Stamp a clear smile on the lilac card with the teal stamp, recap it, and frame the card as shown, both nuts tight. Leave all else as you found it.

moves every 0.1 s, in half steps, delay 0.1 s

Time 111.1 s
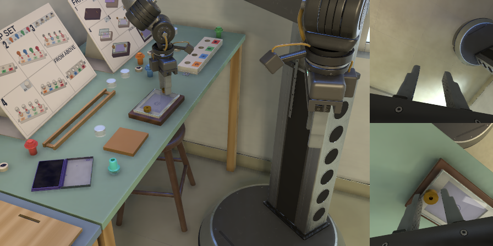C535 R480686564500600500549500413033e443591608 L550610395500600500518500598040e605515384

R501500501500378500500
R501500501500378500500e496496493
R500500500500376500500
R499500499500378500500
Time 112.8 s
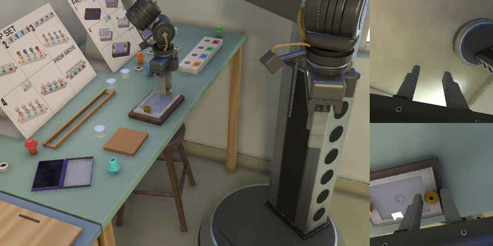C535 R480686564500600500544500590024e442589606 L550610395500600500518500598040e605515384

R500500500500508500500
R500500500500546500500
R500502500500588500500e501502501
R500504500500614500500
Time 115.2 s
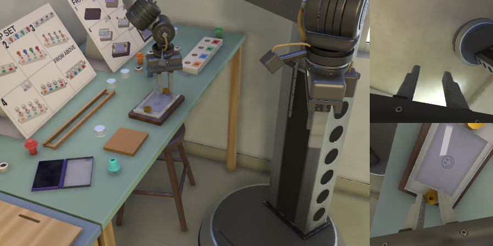C535 R480686564500600500401500487022e445593610 L550610395500600500518500598040e605515384

R500504500500622500500
R499504499500622500500
R499502499500614500500
R499502499500578500500
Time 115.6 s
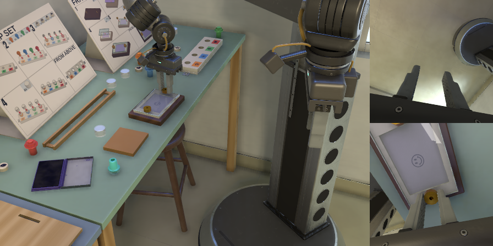C535 R480686564500600500423500564022e445593610 L551610395500600500518500598040e605515384

R499502499500536500500
hold
hold
hold
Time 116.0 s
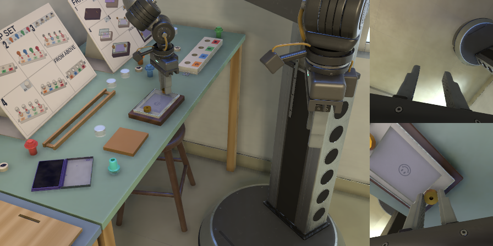C535 R480686564500600500450500586022e446594611 L551610395500600500518500598040e605515384

R499502499500500500511
hold
hold
R500502500500498500500
hold
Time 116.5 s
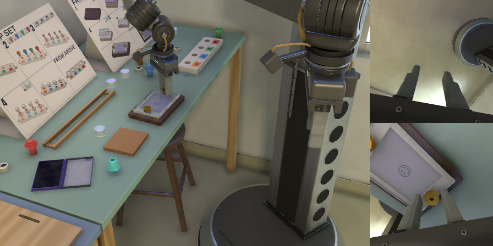C535 R480686564500600500450500586033e446594611 L550610395500600500518500598040e605515384

hold
R500500500500476500500e494494497
R500498500500434500500
R499496499500400500500
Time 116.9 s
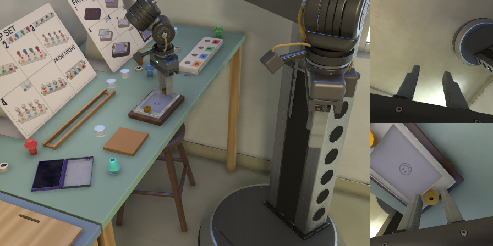C535 R480686564500600500441500581033e446594611 L550610395500600500518500598040e605515384

R500498500500384500500
R500500500499382499500
R501500501499384499500e496492498
R500500500500382500500
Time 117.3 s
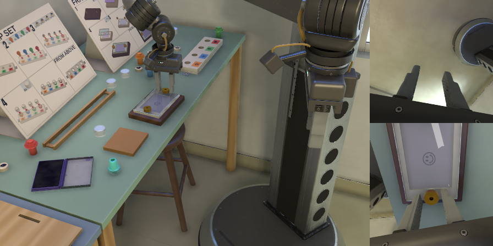C535 R480686564501600500402501519033e445593610 L550610395500600500518500598040e605515384

R500500500500382500500
R499500499500382500500
R500500500500384500500
R500500500499382501500e497494497
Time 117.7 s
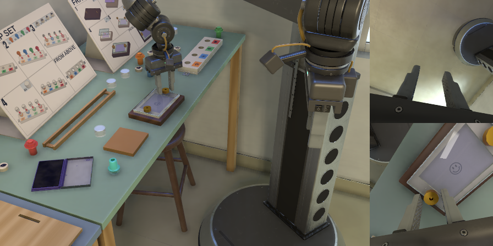C535 R480686564500600500417501444033e444592609 L550610395500600500518500598040e605515384

R501500501500382500500
R500500500500382500500
R500500500500382500500
R500500500499382499500
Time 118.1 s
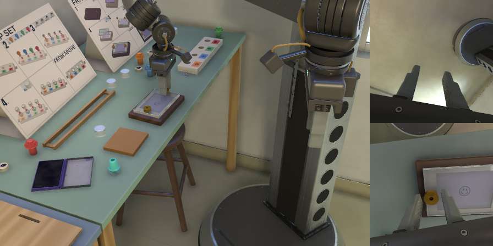C535 R480686564500600500481500402033e444592608 L550610395500600500518500598040e605515384

R501500501499384499500e496494498
R500500500500382500500
R500498500499380501500
R500498500500382500500
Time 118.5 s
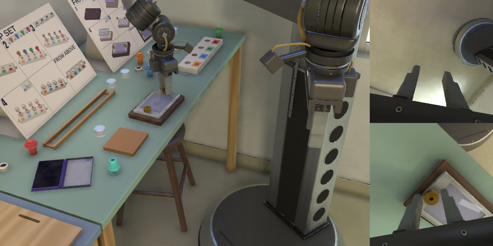C535 R480686564500600500556500417033e443591608 L550610395500600500518500598040e605515384

R499500501500382500500
R500500500500382500500e496494496
R500500500500382500500
R500500500500382500500
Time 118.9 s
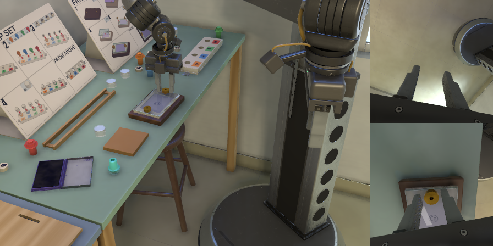C535 R480686564500600500598500481033e443591608 L550610395500600500518500598040e605515384

R500500500499382499500
R500500500499406499500
R500500500500448500500
hold
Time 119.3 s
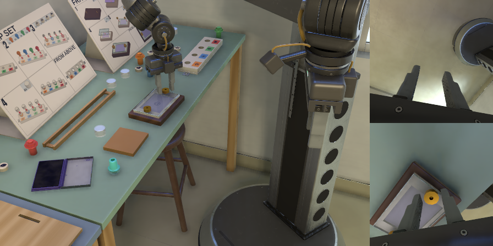C535 R480686564500600500587500548033e443590608 L550610395500600500518500598040e605515384

hold
hold
R500500500500500500467
hold
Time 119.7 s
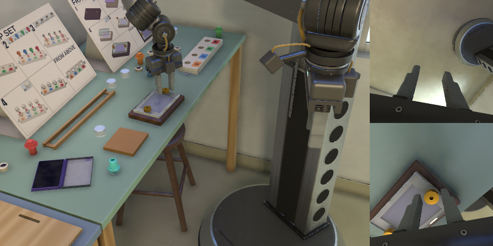C535 R480686564500600500586500551033e443590607 L550610395500600500518500598040e605515384

hold
hold
hold
hold
R500500500500524500500e499498499
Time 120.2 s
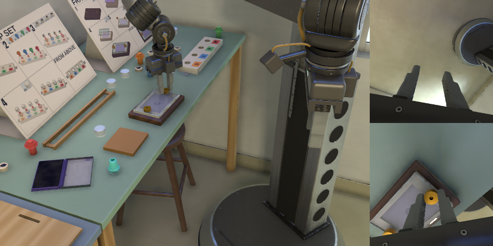C535 R480686564500600500586500551022e443590607 L550610395500600500518500598040e605515384

R500502500500566500500
R500504500500602500500
R500506500500618500500e503504503
R500508500500618500500
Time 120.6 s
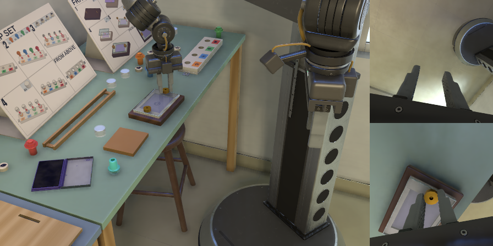C535 R480686564500600500598500517022e443590607 L550610395500600500518500598040e605515384

R500510500500620500500
R500510500500620500500
R500512500500620500500e506510503
R500512500500620500500e504510502
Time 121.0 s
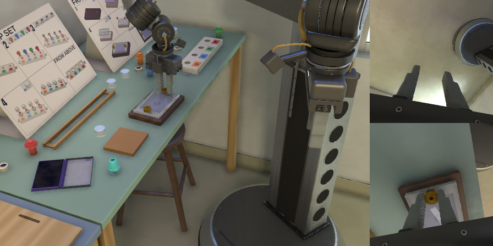C535 R480686564500600500582500442022e443591608 L551610395500600500518500598040e605515384

R500512500500620500500e504510502
R500512500500620500500e506512503
R500512500500620500500e506510503
R500512500500620500500
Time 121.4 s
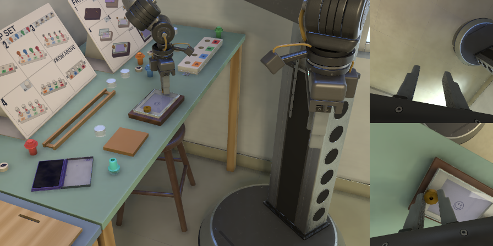C535 R480686564500600500517500401022e444591609 L551610395500600500518500598040e605515384

R501512499500620500500
R501512499500618500500
R501512499500620500500
R501512499499620499500e506508503
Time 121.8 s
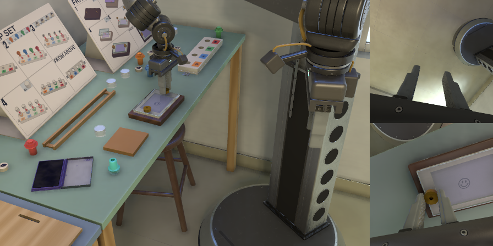C535 R480686564500600500441500419022e445592610 L551610395500600500518500598040e605515384

R501512499499620499500
R501512499499596499500
R500512500501556499500
R500510500501522499500
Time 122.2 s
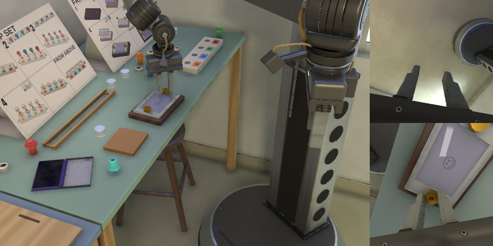C535 R480686564500600500402499479022e445593610 L551610395500600500518500598040e605515384

hold
hold
R500510500499518499500
R500512500499528499500
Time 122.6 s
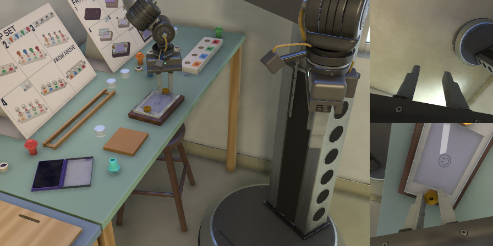C535 R480686564500600500401500487022e445593610 L551610395500600500518500598040e605515384

R500512500500526500500
hold
R500510500
hold
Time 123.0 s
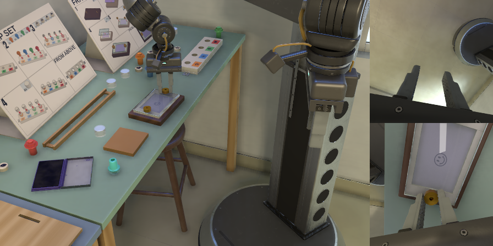C535 R480686564500600500400500499023e445594610 L551610395500600500518500598040e605515384

hold
R500504500499504499519
R500500500
R500498500
R500494500
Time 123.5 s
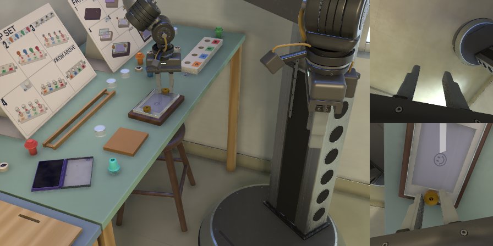C535 R480686564500600500400500500034e445594611 L550610395500600500518500598040e605515384

R500480500
R501460499
R501432499e477458481
R500416500e465434465
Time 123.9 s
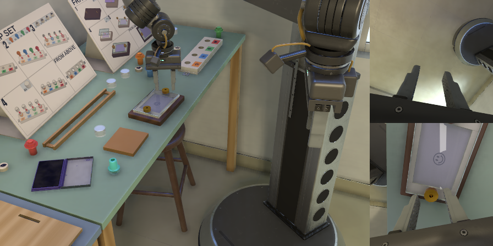C535 R480683564500600500400500501042e444592610 L550610395500600500518500598040e605515384

R499426501e466430460
R499450501e473442465
R500476500
hold
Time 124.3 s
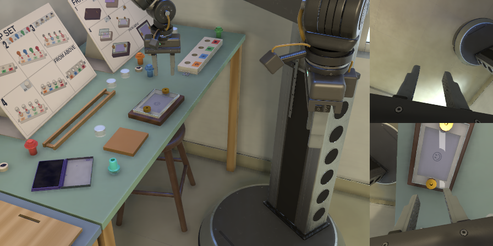C535 R480669564500600499400500501042e438580605 L550610395500600500518500598040e605515384

R501500501
hold
hold
hold
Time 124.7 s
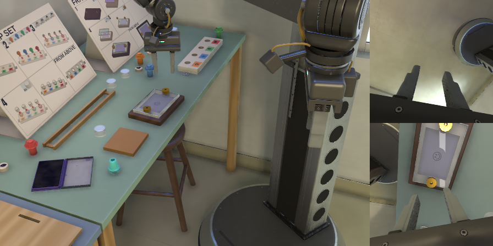C535 R480668564500600500400500501042e438578604 L550609395500600500518500598040e605515384

hold
hold
hold
hold
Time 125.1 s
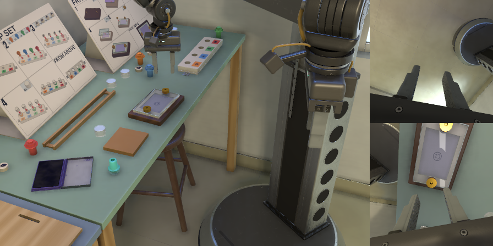C535 R480668564500600500400500501042e437578603 L550610395500600500518500598040e605515384

hold
hold
hold
hold
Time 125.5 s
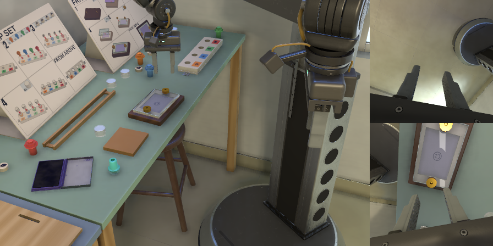C535 R480668564500600500400500501042e438578603 L550610395500600500518500598040e605515384

done
